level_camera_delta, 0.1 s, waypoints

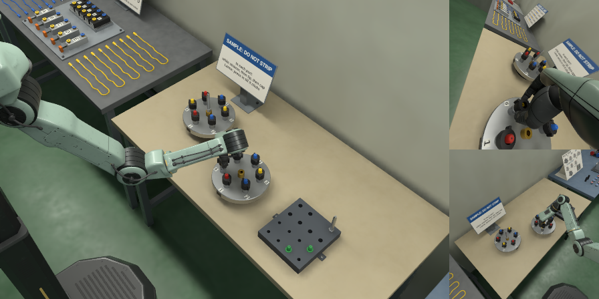R -10 1327 1108, 0 100 0, -17 0 99, 16, tips 20 31 149, 20 78 150, 8 54 76, -14 51 67. Base. Camera 2328, 0 75 66, 100 0 0

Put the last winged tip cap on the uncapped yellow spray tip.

R499501500500500500484t501512497i501489497m500500500r500500500 B500500500
